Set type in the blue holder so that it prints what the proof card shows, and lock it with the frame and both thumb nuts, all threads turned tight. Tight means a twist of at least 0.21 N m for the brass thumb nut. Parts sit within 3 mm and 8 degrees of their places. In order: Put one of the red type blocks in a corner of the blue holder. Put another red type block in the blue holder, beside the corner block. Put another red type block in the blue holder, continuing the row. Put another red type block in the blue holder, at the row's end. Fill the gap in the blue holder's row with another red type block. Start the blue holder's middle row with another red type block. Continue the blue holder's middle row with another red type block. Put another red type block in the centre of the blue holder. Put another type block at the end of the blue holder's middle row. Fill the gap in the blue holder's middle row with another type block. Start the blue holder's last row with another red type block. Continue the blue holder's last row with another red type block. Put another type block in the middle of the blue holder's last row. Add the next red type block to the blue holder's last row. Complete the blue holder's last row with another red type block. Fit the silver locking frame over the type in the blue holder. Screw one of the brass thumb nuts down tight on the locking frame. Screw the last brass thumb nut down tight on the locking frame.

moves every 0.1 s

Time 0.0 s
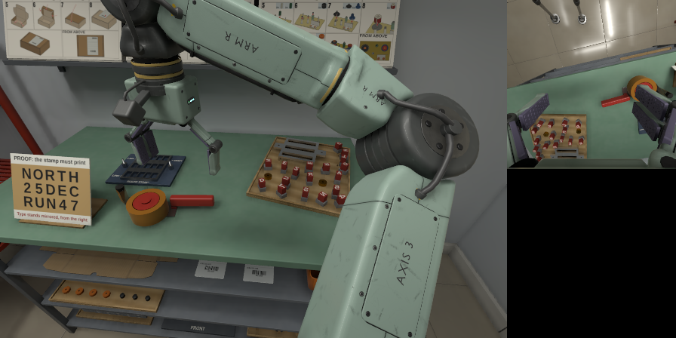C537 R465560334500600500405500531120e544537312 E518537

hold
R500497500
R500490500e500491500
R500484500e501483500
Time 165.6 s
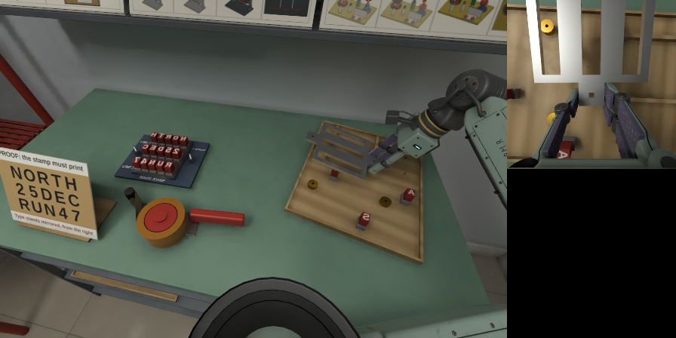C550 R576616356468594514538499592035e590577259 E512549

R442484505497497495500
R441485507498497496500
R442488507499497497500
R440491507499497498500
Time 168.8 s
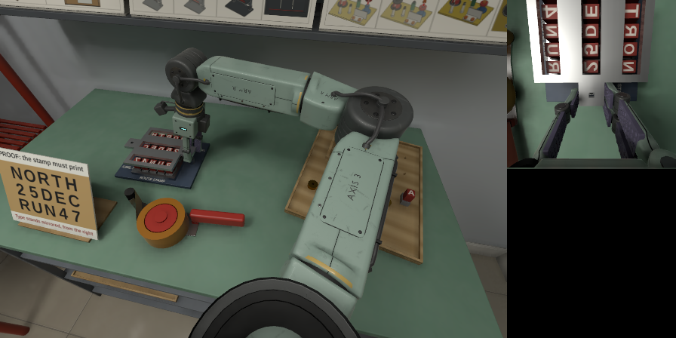C550 R452619369481598503519501598035e544562326 E512549

R501503500
R500504500
R500504500
hold
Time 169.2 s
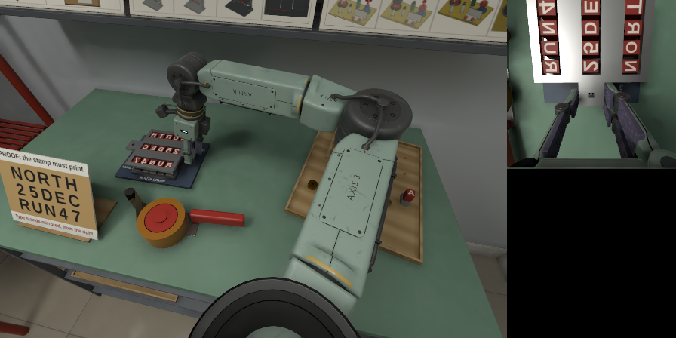C550 R452621369481598503519501598035e544562326 E512549

R500500500
hold
hold
R500503500
R500507500
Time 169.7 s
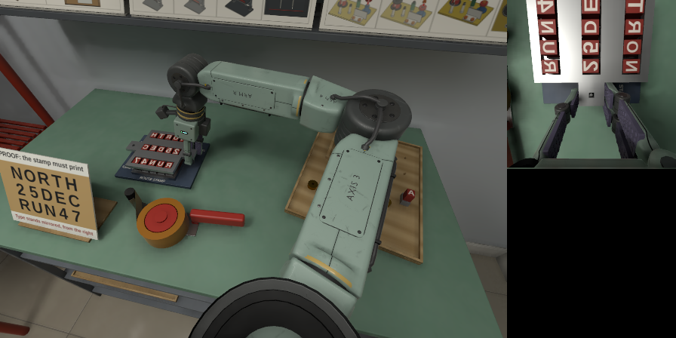C550 R452622369481598503519500598035e544563327 E512549

R500508500
R500506500
R500504500
R500503500
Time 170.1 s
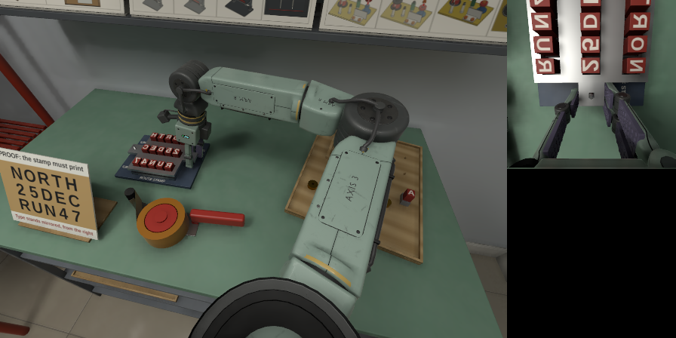C550 R452625369481598503519500598035e544564327 E512549

hold
hold
hold
R500501500500500500510
R500501500500500500509
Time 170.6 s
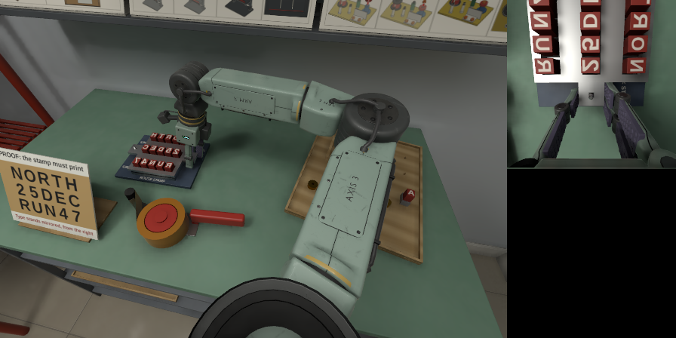C550 R452626369481598504519500598038e545565327 E512549

hold
hold
R502499499
R504498499
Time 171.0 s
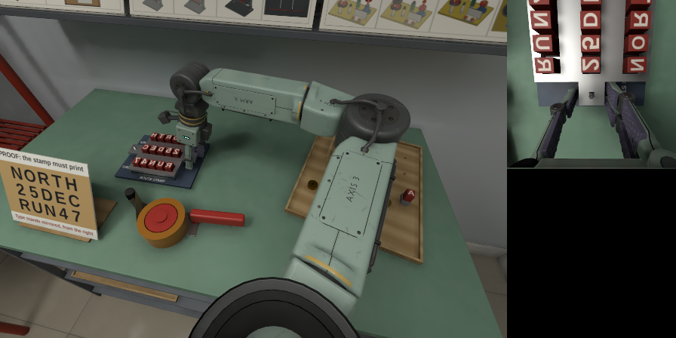C550 R452625369481598504519500598044e545565327 E512549

R504492499
R502482500
R504472499
R511465497499499499500
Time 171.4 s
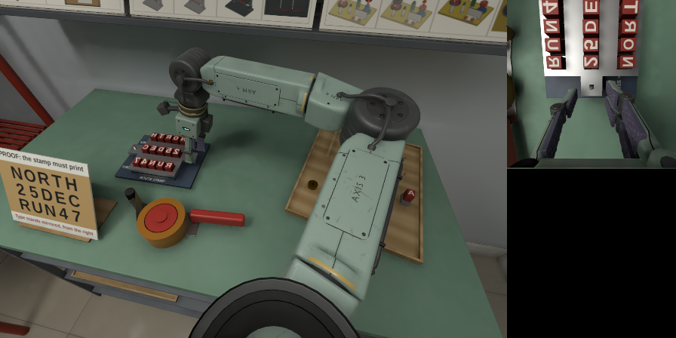C550 R454617369481598504519500598044e546561325 E512549

R526468493499498497500
R545479489499498496500
R558491486499497496500
R562498485499497495500
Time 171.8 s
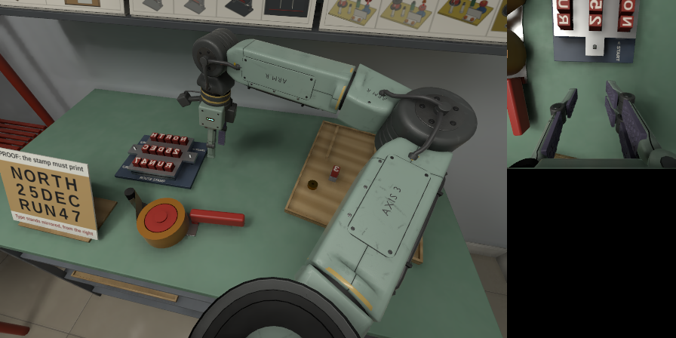C550 R471609365485599503516500599044e557556316 E512549

R561500485499497495500
R561500485499497495500
R563501485498497495500
R563501484498497494500
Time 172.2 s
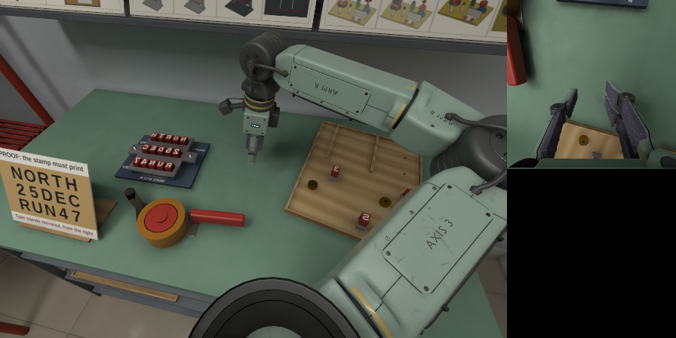C550 R500609358492600501511500599044e571556301 E512549

R562502484499497495500
R562502485499497495500
R561505485499497496500
R553507487499497497500e517509464
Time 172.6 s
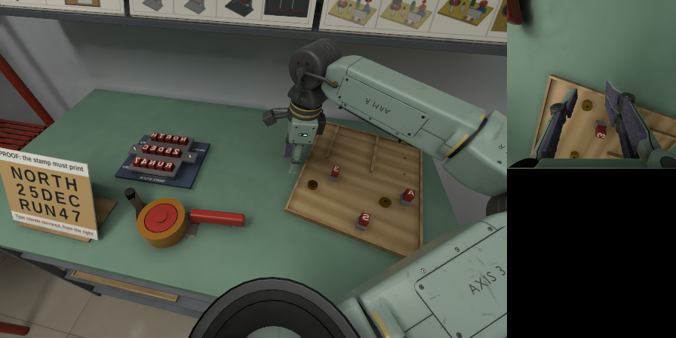C550 R525610351498600500507500600044e582557283 E512549

R546508489e513511470
R534507492500498498500
R521505495
R508502498
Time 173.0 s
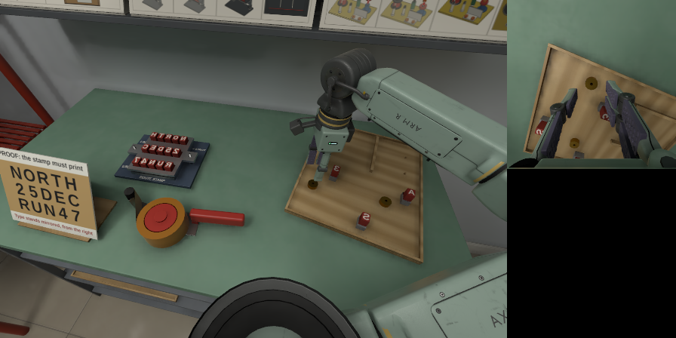C550 R538612348500600500505500600044e586561273 E512549

R502501500
hold
R500500500
R500507500500500500492
R500519500
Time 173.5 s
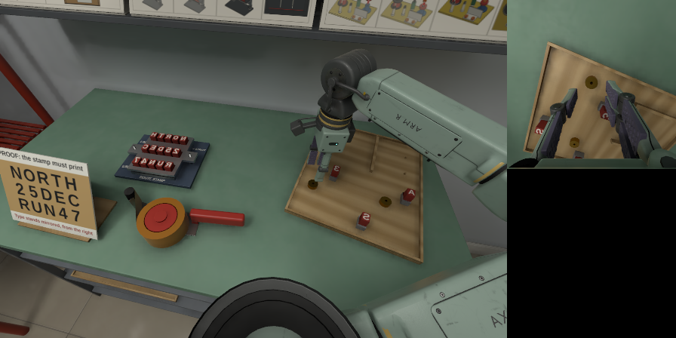C550 R538613348500600500505500600044e586561273 E512549

R500528500
R500530500
R500525500
R500517500
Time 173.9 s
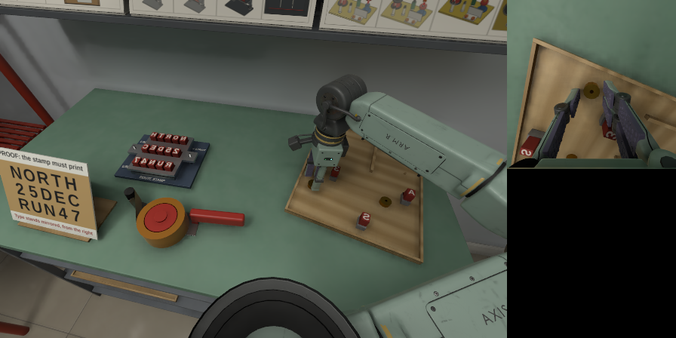C550 R538625348500600500505500600036e587567273 E512549

R500509500
hold
hold
hold
R500500500500500500486
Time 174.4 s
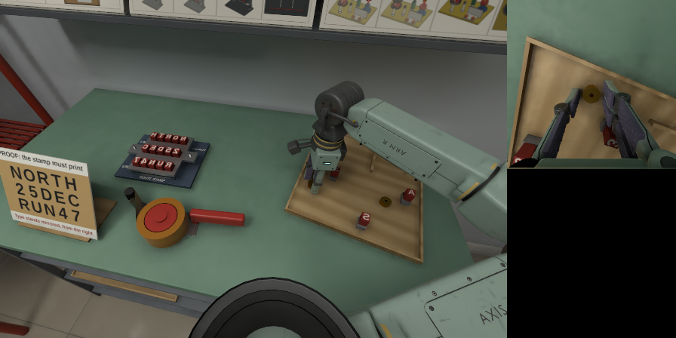C550 R538627348500600500505500600036e587568272 E512549

hold
hold
hold
hold
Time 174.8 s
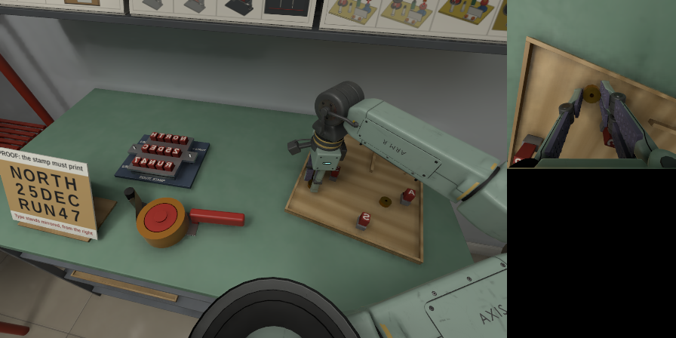C550 R538627348500600500505500600026e587568273 E512549

hold
R500494500500500500495
R500483500
R497469501
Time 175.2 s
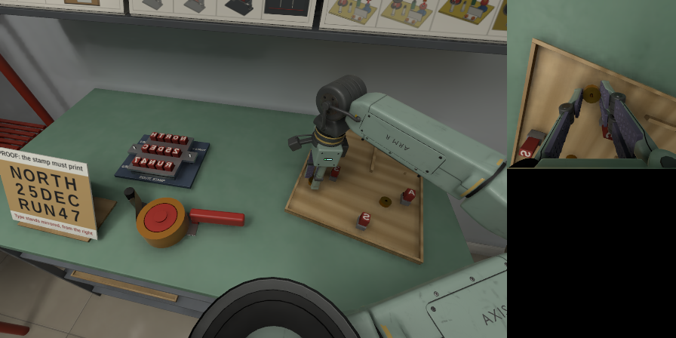C550 R538622348500600500505500600026e587566272 E512549

R493458502
R477460506499497500500
R455474511499494500500
R438490515500493500500
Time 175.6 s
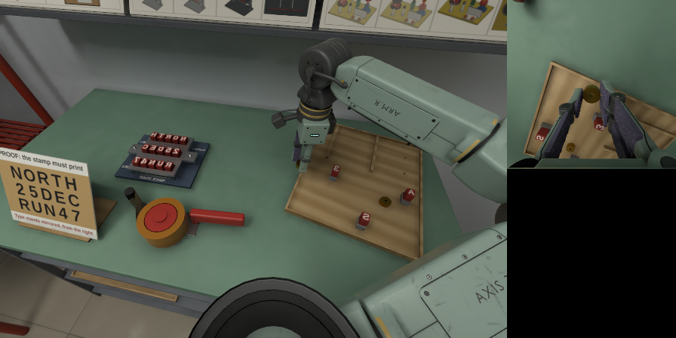C550 R524609352500600500499500600026e583558280 E512549

R434498516500493500500
R432499516500492500500
R432500517500492501500
R432500517501492501500
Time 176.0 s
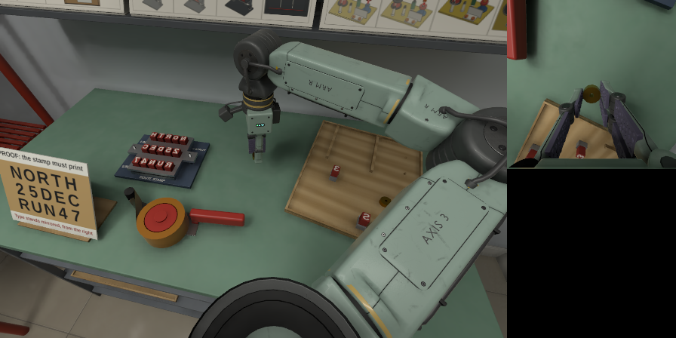C550 R496608359500600499488501599026e570554302 E512549

R432500517501492501500
R432500516501492500500
R431501517500492500500
R435502516501493501500
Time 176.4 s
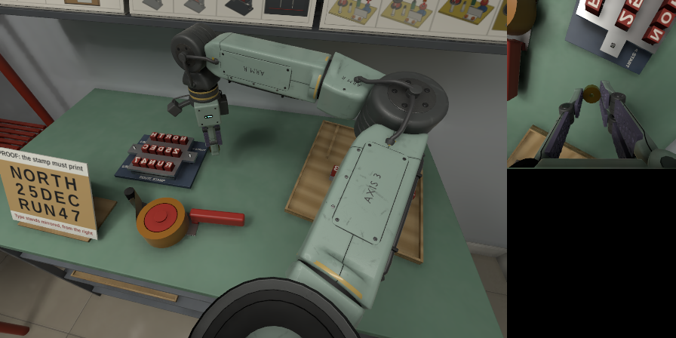C550 R467609365501600499476501597026e549553321 E512549

R441504515501493501500
R457509511501495501500
R474517507501497501500
R490517503
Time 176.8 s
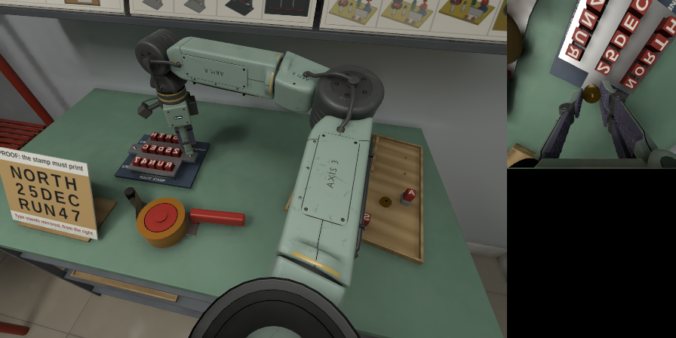C550 R451612369501600500471501596026e533555330 E512549

hold
hold
hold
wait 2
R500502501
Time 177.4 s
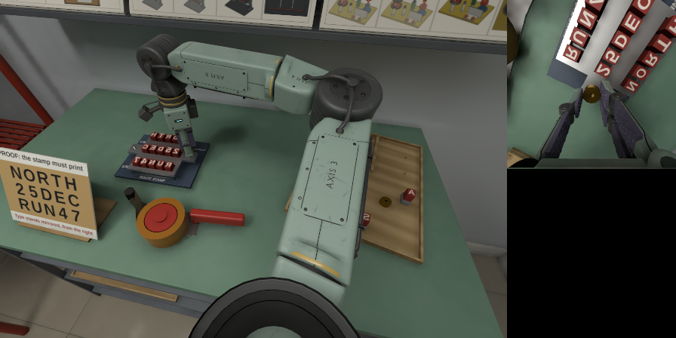C550 R451615369500600500470500596026e532556331 E512549

R500505501
R500506500
R500506500
R500505500
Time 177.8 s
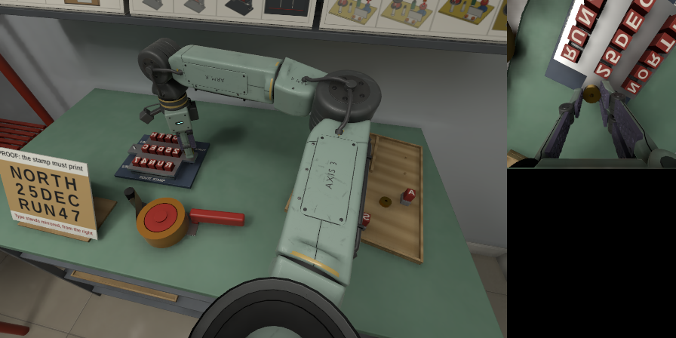C550 R451617370500600500470500596026e533557331 E512549

R500504500
R500499500
hold
hold
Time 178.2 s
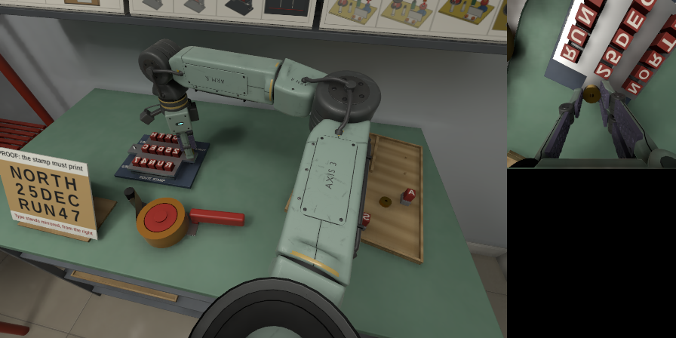C550 R451617369500600500470500596026e533558331 E512549

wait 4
R500501499
R500502499
R501502500
R501502500
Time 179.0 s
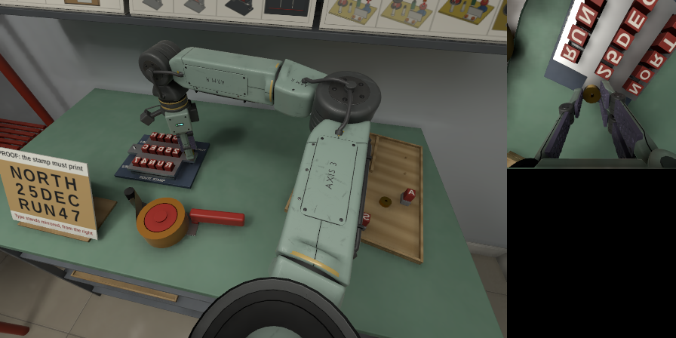C550 R451617369500600500470500596026e533558331 E512549

R500502500
R500502500
R500502500
R500502500
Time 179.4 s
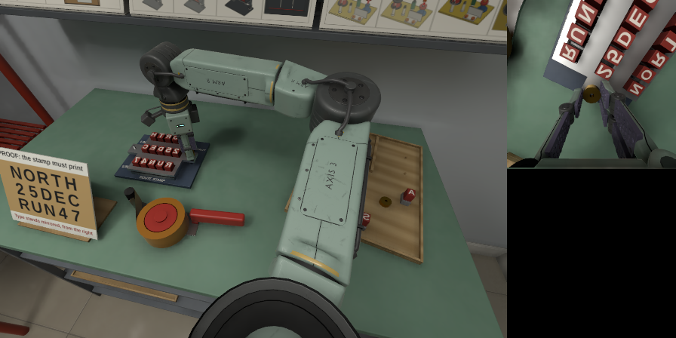C550 R451618369500600500470500596026e533558331 E512549

R500502500
R500502500
R500503500
hold
R500502500
hold
R500502499
R499502500
R499502501
R500502501
R501502501
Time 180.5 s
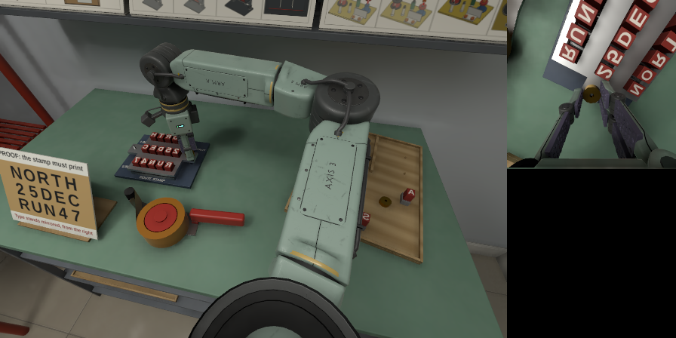C550 R451619370500600500470500596026e533558331 E512549

hold
R501502500
hold
R501502499
hold
R501502498
R500502498
R499502498
R499502499
hold
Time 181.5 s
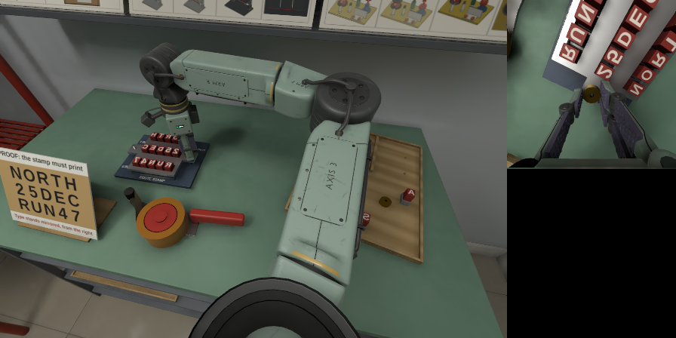C550 R451619369500600501471499596026e533558331 E512549

R498502499
hold
R498502501
hold
hold
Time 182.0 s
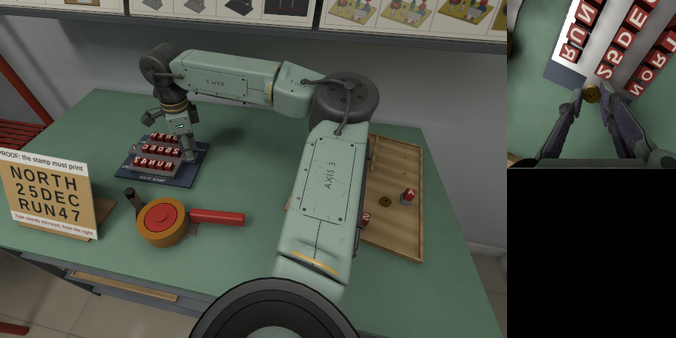C550 R451619370500600500470500596026e532558331 E512549

R498502502
R499502503
R500502503
R501502502
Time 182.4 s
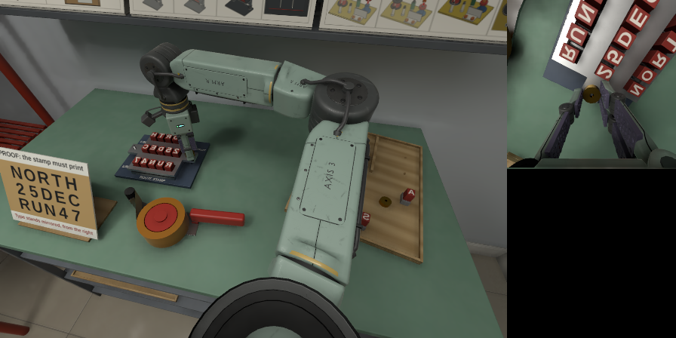C550 R451619370500600499470501595026e532558332 E512549

R501502501
R501501500
R501502499
hold
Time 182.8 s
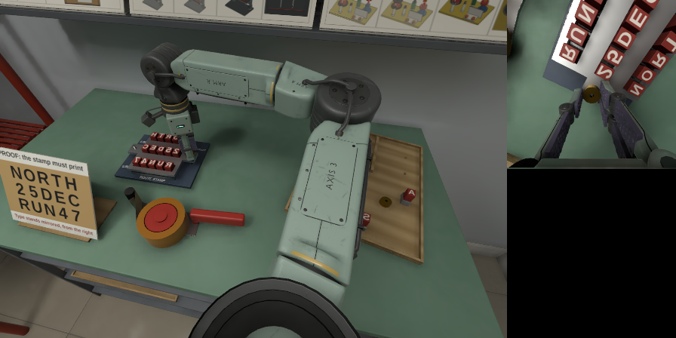C550 R451619369499600500470500596026e533558331 E512549

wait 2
R500502499
R501502499
R502502499
R503502498
R502502497
R500500500500500500500
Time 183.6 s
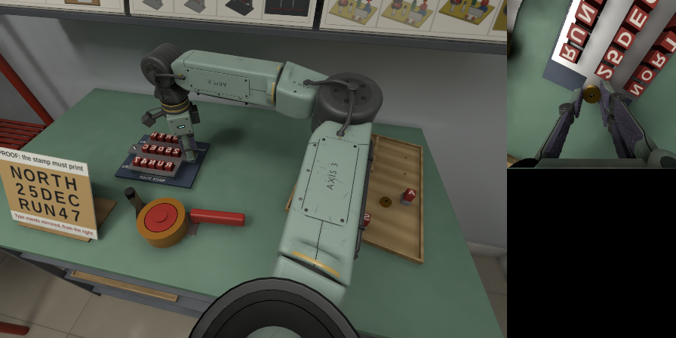C550 R451619369499600501470499596026e534558331 E512549

hold
hold
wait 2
R500500500499513499500
R500500500499527499500
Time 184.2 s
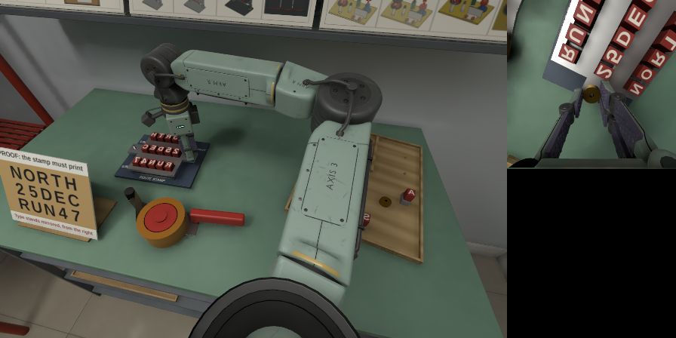C550 R451619369499600500477499597026e533558331 E512549

R500500500499533499500
R500500500500531500500
R500500500500519500500
hold
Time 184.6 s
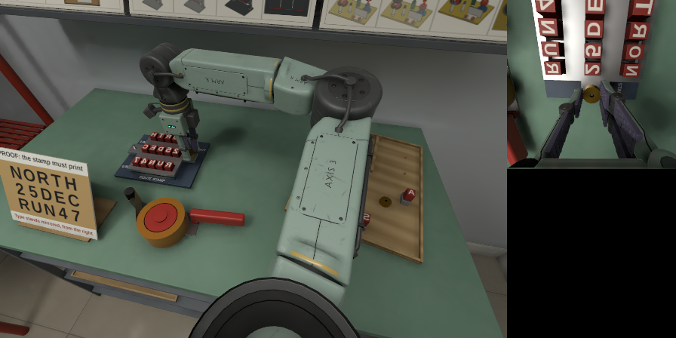C550 R451619369500600500517500598026e532556331 E512549

R500500500500501500500
hold
R500500500500500500510
R500500500500500500503
R498500501
R489500505
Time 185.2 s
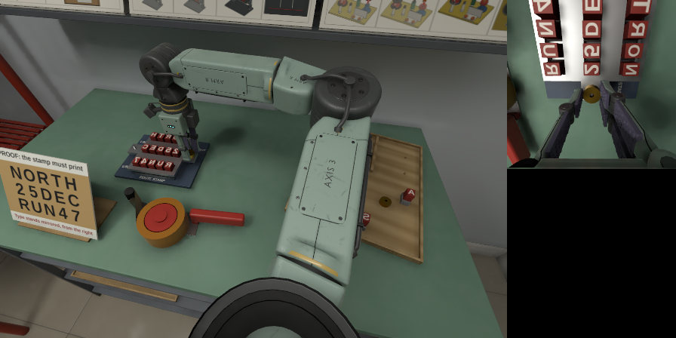C550 R450619369500600500519500598027e532556331 E512549

R479500507
R481500503
R495500495
R523499491
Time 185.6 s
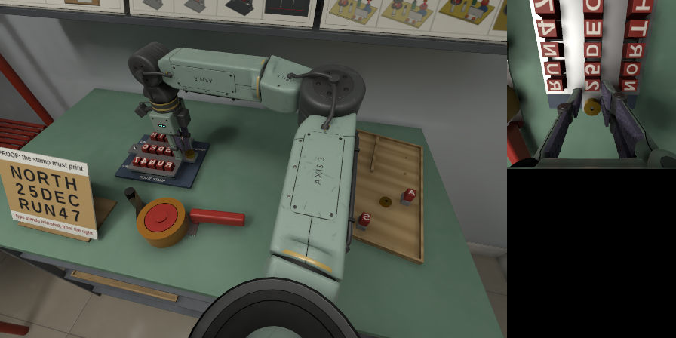C550 R446619370500600500518500598031e527556332 E512549

R542500490
R535500495
R512500503
R479500509
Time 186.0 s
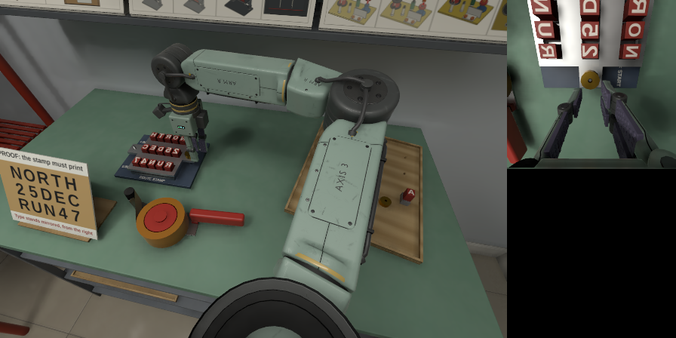C550 R456619370500600500519500598029e537556328 E512549

R459501509
R465500504
R488500497
R521500491
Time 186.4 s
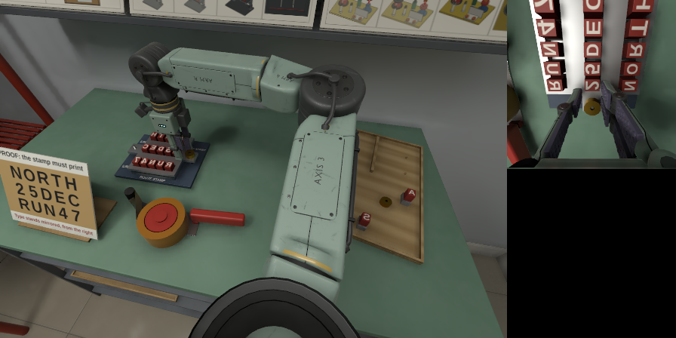C550 R446619370500600500518500598031e527556332 E512549

R541500490
R536500495
R512499503
R479500509
